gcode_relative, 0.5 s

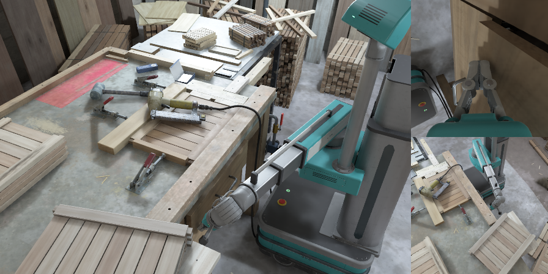R 332 689 24, 56 -6 -82, 82 18 55, 0. Camera -122 1485 1122, 38 -70 -60, -88 -48 0

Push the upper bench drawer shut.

G91 G1 X18.1 Y0.0 Z0.8 A0.0 B0.0 C0.0 S0.4
